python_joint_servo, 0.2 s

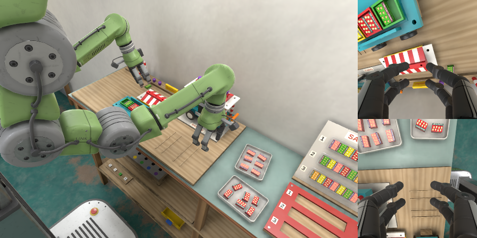R joints 18 -19 70 57 128 137 -70, 463 -322 124, 0 0 -100, -100 -1 0, 50, tips 19 -33 147, 18 33 147, -18 33 147, -18 -33 147. L joints -4 -10 55 64 57 -120 -61, 542 95 129, 18 -28 -94, 36 91 -21, 31, tips 18 23 147, 18 -23 147, -18 -23 147, -18 24 147. Torso joints 789. Base. Camera -24 -585 732, 56 46 -69, 66 -75 4
right.servo_j([0.317, -0.332, 1.215, 0.998, 2.238, 2.398, -1.230])
right.gripper.move(0.050)
right.move_thumb(0.019, -0.033, 0.147)
right.move_index(0.018, 0.033, 0.147)
right.move_middle(-0.018, 0.033, 0.147)
right.move_ring(-0.018, -0.033, 0.147)
left.servo_j([-0.074, -0.169, 0.962, 1.124, 0.993, -2.099, -1.063])
left.gripper.move(0.031)
left.move_thumb(0.018, 0.023, 0.147)
left.move_index(0.018, -0.023, 0.147)
left.move_middle(-0.018, -0.023, 0.147)
left.move_ring(-0.018, 0.024, 0.147)
torso.move(0.789)
base.move(0.000, 0.000, 0.000)

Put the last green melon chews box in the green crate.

right.servo_j([0.317, -0.331, 1.214, 0.998, 2.238, 2.397, -1.229])
right.move_index(0.018, 0.033, 0.146)
left.servo_j([0.021, -0.171, 0.795, 1.264, 0.899, -1.767, -1.456])
left.move_thumb(0.018, 0.024, 0.146)
left.move_middle(-0.018, -0.024, 0.147)
left.move_ring(-0.018, 0.025, 0.147)
